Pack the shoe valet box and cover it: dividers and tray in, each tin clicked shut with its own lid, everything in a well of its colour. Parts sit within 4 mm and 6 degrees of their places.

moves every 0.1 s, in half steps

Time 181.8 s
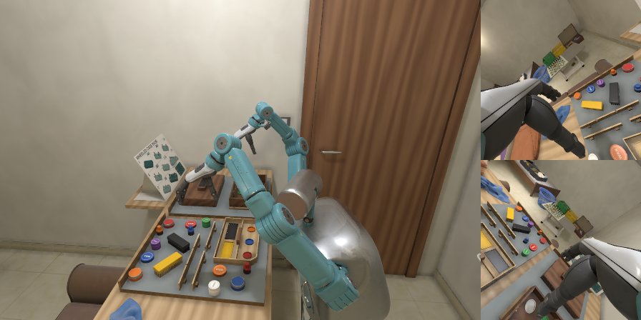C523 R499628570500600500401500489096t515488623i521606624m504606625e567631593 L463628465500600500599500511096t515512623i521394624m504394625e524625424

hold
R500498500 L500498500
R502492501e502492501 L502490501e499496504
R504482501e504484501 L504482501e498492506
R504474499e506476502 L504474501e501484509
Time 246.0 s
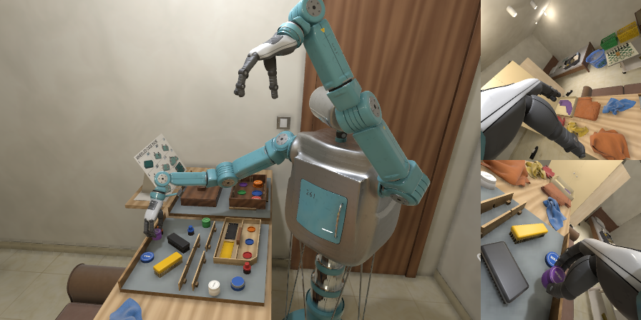C523 R410690504500600500465500406033t515520624i524568625m506567626e483646547 L510533426485598488575519564096t515512623i521394624m504394625e577549440

R557492585500502500500
R559496588
R560498589499502497500e556524583
R560498589499502497500
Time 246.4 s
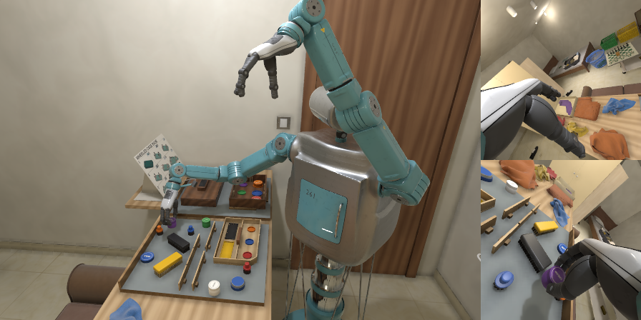C523 R422688522500600500464500407033t515520624i524568625m506567626e494653567 L511533426485598488575519564096t515512623i521394624m504394625e577549440

R559498588501504498500
R558496590
R558496590
R559496588499502497500
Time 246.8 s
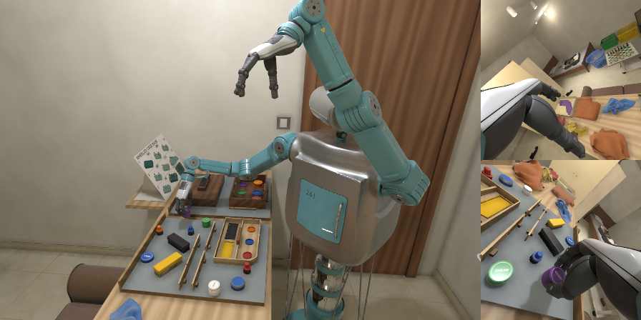C523 R435687541500600500462500407033t515520624i524568625m506567626e507655582 L511533426485598488575519564096t515512623i521394624m504394625e577549440

R559496588
R559496588501502498500
R559496588500502500500
R559494588500504500500
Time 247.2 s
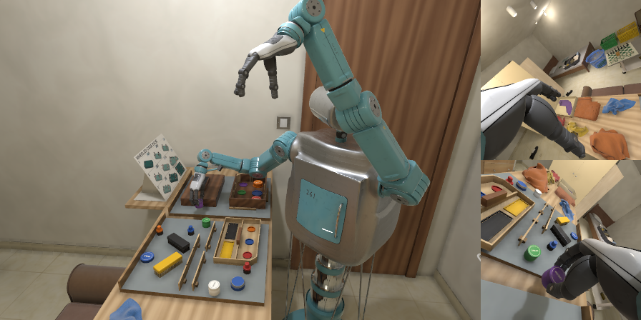C523 R447686560500600499461499408033t515520624i524568625m506567626e521656590 L511533426485598488575519564096t515512623i521394624m504394625e577549440

R558494590
R558494590501502498500
R559494588501502498500
R559494588501502498500
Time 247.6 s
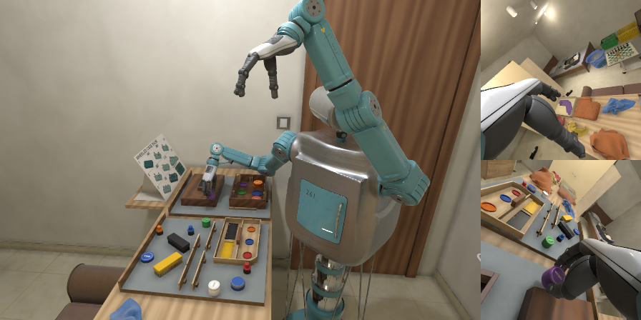C523 R460684578500600499459499409033t515520624i524568625m506567626e533656595 L511533426485598488575519564096t515512623i521394624m504394625e577549440

R559494588501502498500
R559494588501504498500e548476525
R559496588e548470527
R559496588
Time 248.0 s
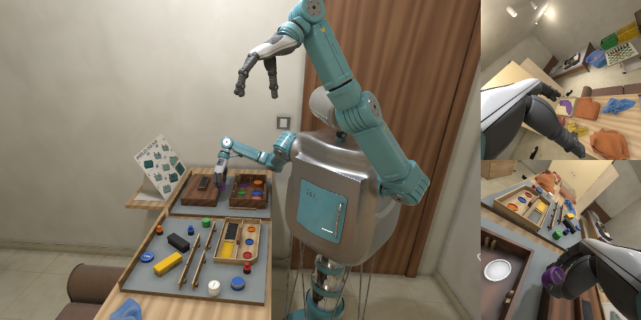C523 R472683597500600499457500410033t515520624i524568625m506567626e543652599 L511532426485598488575520564096t515512623i521394624m504394625e577549439

R559498586500502500500
R559500586
R559502588501502498500
R559500588501502498500
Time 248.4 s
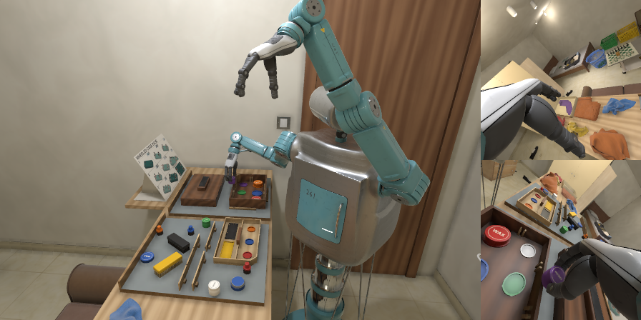C523 R485683616500600499456499410033t515520624i524568625m506567626e550647603 L511533426485598488575519564096t515512623i521394624m504394625e577549439

R557500587501504498500
R555500585
R549502574
R537502557503502499500
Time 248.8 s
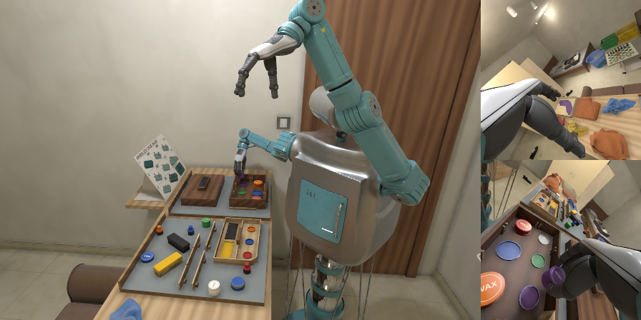C523 R497683634501600498454499411033t515520624i524568625m506567626e550640607 L511532426485598488575519564096t515512623i521394624m504394625e577549439

R521500531
R507500511
hold
hold
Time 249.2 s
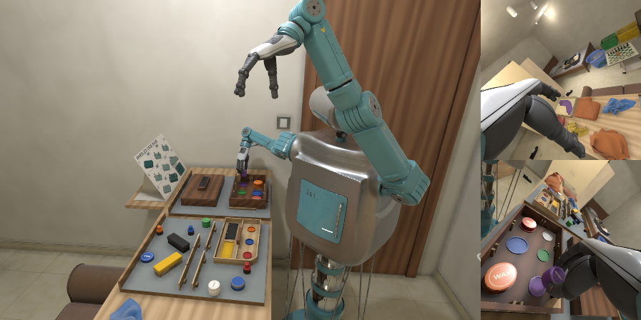C523 R499683638501600499454500411033t515520624i524568625m506567626e550638608 L511533426485598488575519564096t515512623i521394624m504394625e577549439

R501534498507500511500
R501564498511500518500
R503566497510500520500
R503548497509500516500
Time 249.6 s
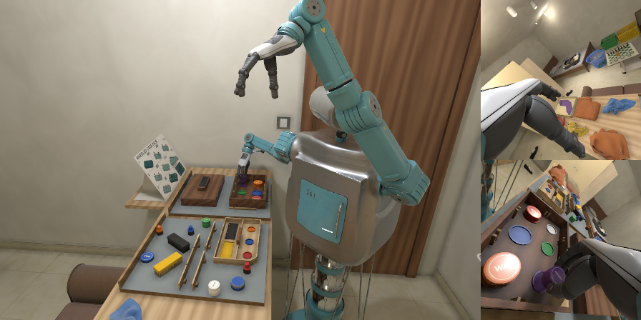C523 R499693638491599505454500411033t515520624i524568625m506567626e554644604 L511533426485598488575519564096t515512623i521394624m504394625e577549439

R503532499505500510500
R503518499
R508508496
R511506493501500498500
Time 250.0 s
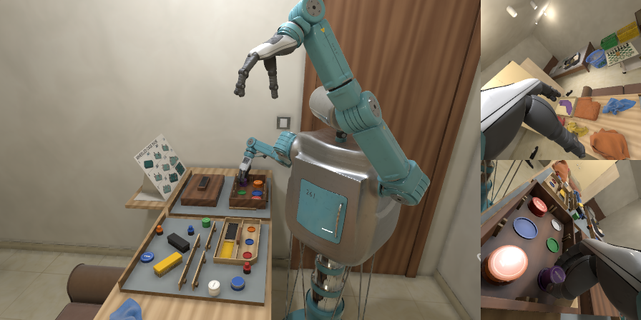C523 R500698637486599507454500411033t515520624i524568625m506567626e556647602 L510533426485598488575519564096t515512623i521394624m504394625e577549439

R505506498495500490500
R495506502490500480500
R490506505488500479500
R492506506493500485500t503517496
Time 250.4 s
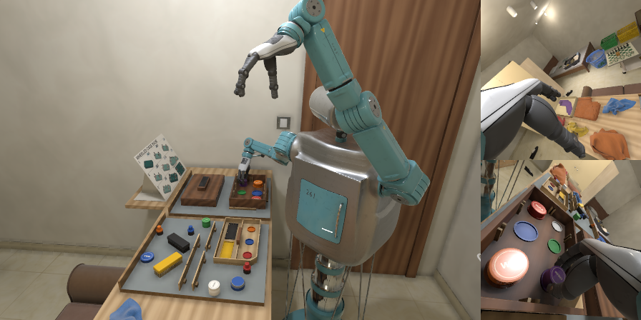C523 R500699637497600501454500411033t515520624i524567625m506568626e550644604 L510533426485598488575519564096t515512623i521394624m504394625e577549439

R495504502496500492500
hold
hold
hold
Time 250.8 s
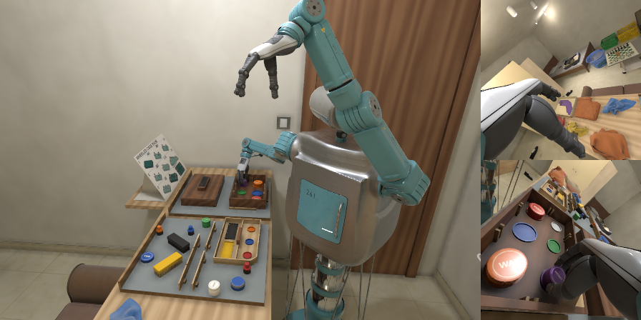C523 R499700637500600500454500411033t516520624i524567625m506567626e547643605 L511533426485598488575519564096t515512623i521394624m504394625e577549439

R500500500t501509499i499496499m500495498
Rt499500500i500499500m500500501
R500498500t500499500i500501500m500501500
R500496500t500499500i500502500m500502500
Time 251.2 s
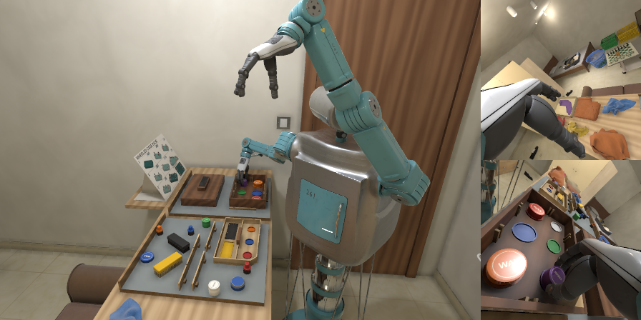C523 R499699637500600500454500411035t516518625i524568626m506568626e547643605 L511533426485598488575519564096t515512623i521394624m504394625e577549439

R499494502t500499500i500503500m500502500
R500488500t500498500i500503500m500503500
R500466500t500492500i500510500m500511500
R498448493i500511500m500512499
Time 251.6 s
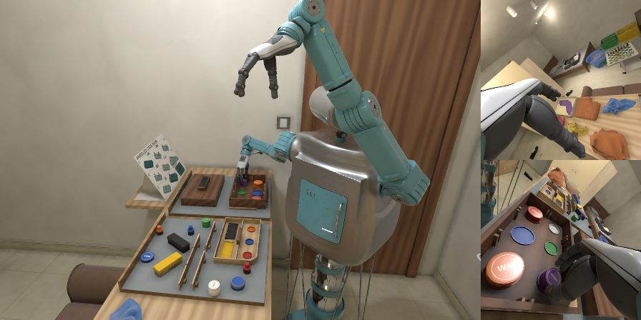C523 R499694637500600500454500411047t516514625i524575626m507575626e548642606 L511533426485598488575519564096t515512623i521394624m504394625e577549439

R483450463t499495500
R472466429500502500500t499500500
R464484409
R462496402
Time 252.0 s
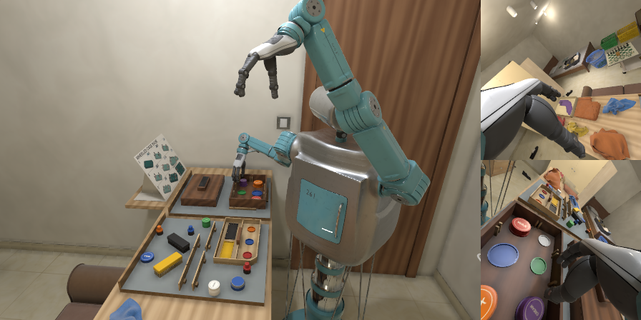C523 R493688622500600501453501412055t515512625i524581625m507582625e554647602 L511533426485598488575519564096t515512623i521394624m504394625e577549439

R461500400497502501500e520528479
R461502398e520516486
R466500397498502499500
R466500395
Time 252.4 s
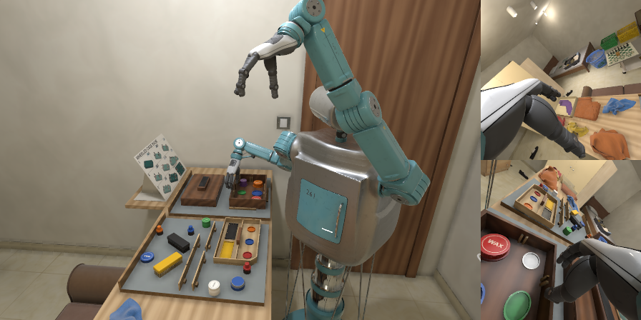C523 R486688601501600501452501412055t515512625i524582625m507582625e558652599 L511532426485598488575520564096t515512623i521394624m504394625e577549439

R466502395497502501500
R470502397497504501500
R472500397
R475500396
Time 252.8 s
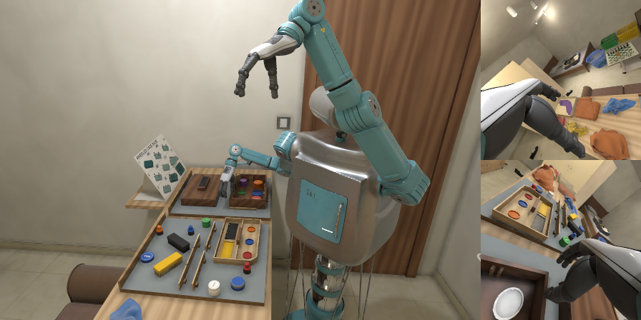C523 R479688578501600500450501413055t515512625i524582625m507582625e556657594 L511533426485598488575520564096t515512623i521394624m504394625e577549439

R475502396499502502500
R477504395
R481506396
R482506394498502499500
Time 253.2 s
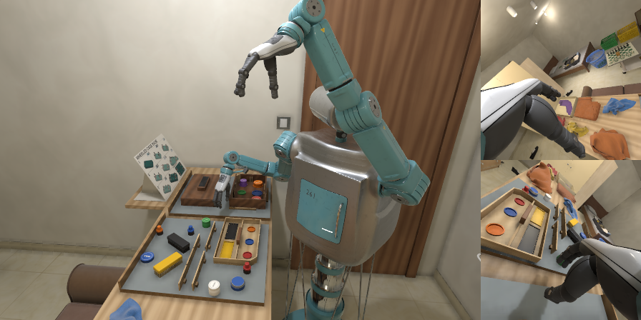C523 R475689556500600501449501414055t515512625i524582625m507582625e551662590 L511533426485598487575520564096t515512623i521394624m504394625e577549439

R483506395
R485506395497502501500e462528468
R488506394499502502500e460528463
R489504392e457526460
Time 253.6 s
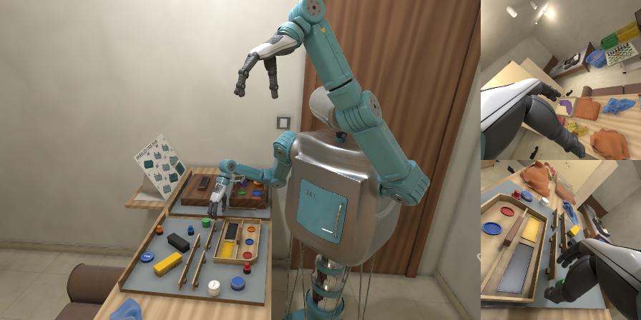C523 R472690533500600501448501415055t515512625i524582625m507582625e543668584 L511532426485598488575520564096t515512623i521394624m504394625e577549440

R490504393500502500500
R492504394498502499500
R494504394497502501500
R496502395
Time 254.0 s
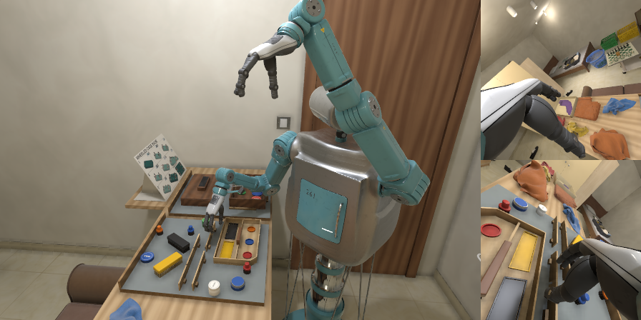C523 R470691510500600500446500416055t515512625i524582625m507582625e532672574 L511533426485598488575520564096t515512623i521394624m504394625e577549439

R499502394498502499500
R501502392e465522422
R503502393500502500500e472520416
R506502392499502502500e474516417
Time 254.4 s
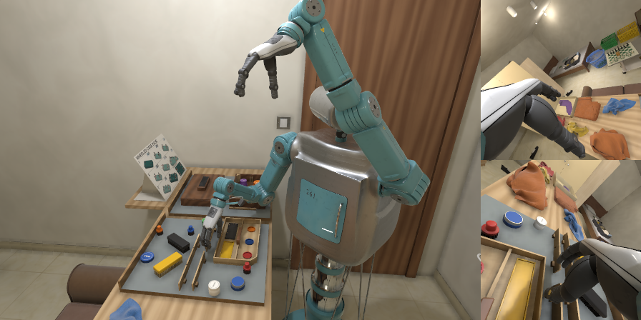C523 R470692487500600500445501416055t515512625i524582625m507582625e524676558 L511533426485598488575519564096t515512623i521394624m504394625e577549439

R507500393e478510416
R507500394
R509498395498502499500
R511500394
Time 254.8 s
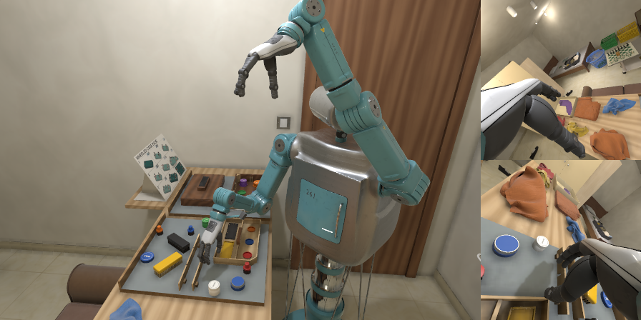C523 R472692465501600500444500417055t515512625i524582625m507582625e520678540 L511533426485598488575520564096t515512623i521394624m504394625e577549439

R514498393499502502500e472486433
R515498395499502502500e457476447
R511500413e461476455
R511500432e470478464
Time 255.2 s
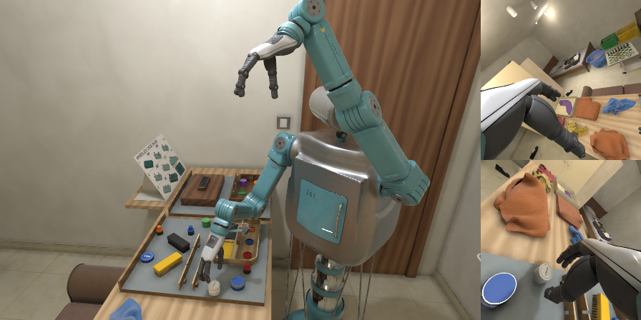C523 R475692444500600501443500418055t515512625i524582625m507582625e512673526 L510533426485598488575519564096t515512623i521394624m504394625e577549439

R507500462e481486483
hold
hold
hold
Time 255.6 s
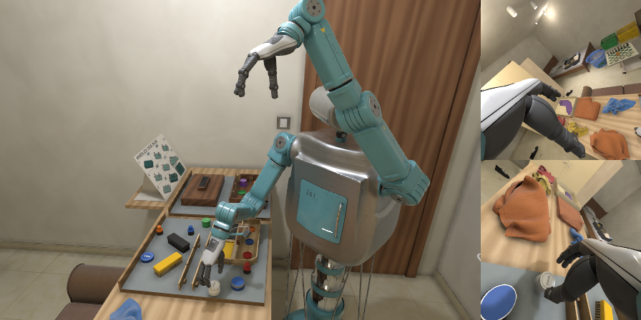C523 R475691441500600500443500418055t515512625i524582625m507582625e510672524 L511533426485598488575519564096t515512623i521394624m504394625e577549439

R501524503500502500500t500504500i500497500m500497500
R501548503t500506500i500495500m500495500
R501550503
R499536502t500505500i500495500m500495500
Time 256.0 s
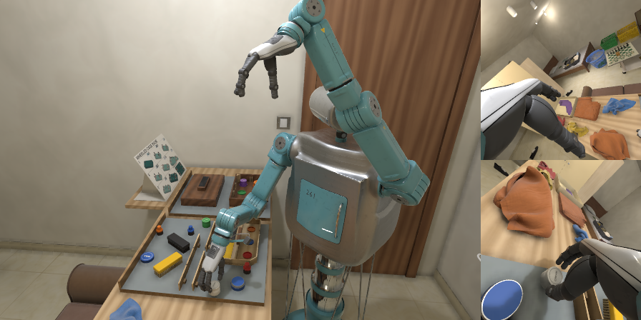C523 R475700441500600500442500418045t515517625i524577626m507578625e512673526 L511533426485598488575519564096t515512623i521394624m504394625e577549439

R500520500t500504500i500495500m500495500
Rt500504500i500495500m500495500
Rt500504500i500495500m500495500
Rt500504500i500495500m500495500
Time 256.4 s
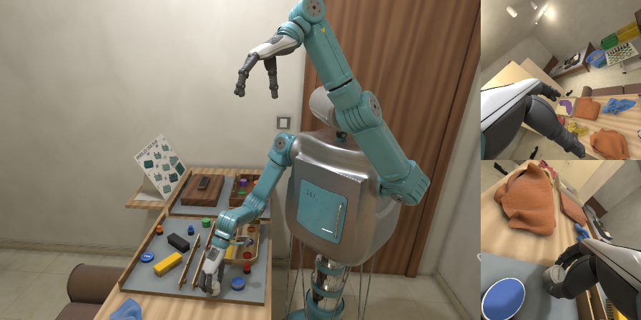C523 R475701441500600500442500418036t515521625i524572626m506572625e513674527 L511533426485598488575519564096t515512623i521394624m504394625e577549439

Rt500500499i500494500m500495500
Rt500504499i500498499m500499499
Rt501511498i499497499m500497499
Rt501519496i499495498m500496498
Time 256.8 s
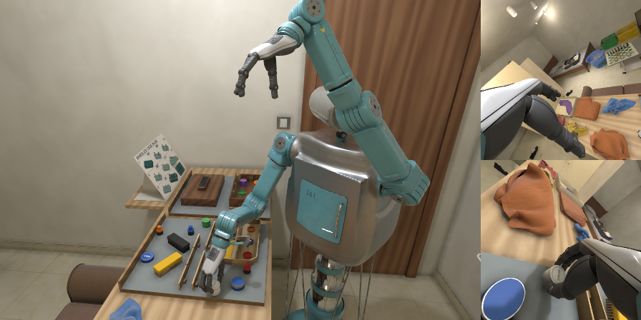C523 R475701441500600500442500418034t515521624i524570625m507571625e513674527 L511533426485598488575519564096t515512623i521394624m504394625e577549440

Rm500494498
Ri499492499m500493498
Ri499491498m500492498
R500494500
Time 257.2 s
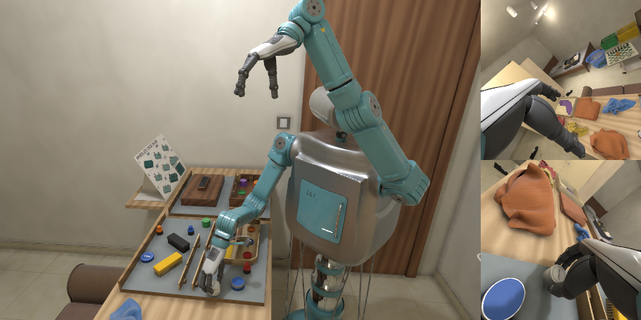C523 R475701441500600500442500418033t515523624i524570625m507571625e513674527 L511533426485598488575519564096t515512623i521394624m504394625e577549440

R500486500
R498478499
R499476504
R504476527501492498500
